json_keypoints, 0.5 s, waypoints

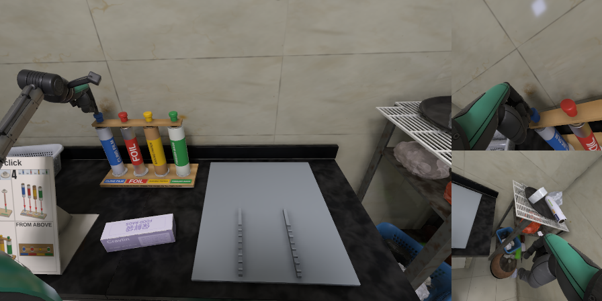R 395 -300 1130, 0 0 -100, 99 -14 0, 11, tips 14 28 124, 15 65 125, 7 44 74, -10 41 66, -22 39 60. L 535 714 1076, 33 16 -93, -69 -63 -35, 0, tips 21 -44 80, 17 -47 124, 6 -44 74, -10 -40 66, -22 -39 60. Base. Head 25 30. Camera 119 39 1360, 74 37 -56, 43 -90 -3
{"right": {"points": [395.1, -300.7, 1250.1, 379.9, -298.2, 1130.1, 410.9, -302.7, 1130.2], "thumb": [14.4, 28.1, 123.9], "index": [15.0, 65.0, 125.2], "middle": [6.6, 43.7, 73.7], "ring": [-9.8, 40.6, 66.1], "little": [-21.6, 38.7, 59.9]}, "left": {"points": [495.7, 694.8, 1188.0, 527.9, 707.7, 1072.7, 541.8, 720.3, 1079.7], "thumb": [21.2, -43.8, 80.3], "index": [17.4, -46.5, 124.0], "middle": [6.1, -43.6, 74.2], "ring": [-9.8, -40.2, 66.3], "little": [-22.4, -38.7, 60.1]}, "base": [0.0, 0.0, 0.000], "head": [0.441, 0.524]}

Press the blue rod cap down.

{"right": {"points": [394.7, -300.9, 1250.3, 379.4, -298.5, 1130.3, 410.6, -302.9, 1130.3], "thumb": [13.8, 27.7, 123.9], "index": [14.9, 64.9, 125.9], "middle": [6.6, 44.1, 73.2], "ring": [-9.9, 40.6, 65.4], "little": [-21.4, 38.6, 59.9]}, "left": {"points": [497.0, 694.7, 1197.8, 527.2, 706.8, 1081.8, 541.2, 719.5, 1088.5], "thumb": [20.9, -44.4, 80.8], "index": [17.2, -46.4, 123.8], "middle": [5.9, -44.0, 74.7], "ring": [-9.8, -40.2, 66.2], "little": [-22.4, -38.7, 60.0]}, "base": [-0.2, -0.3, 0.000]}
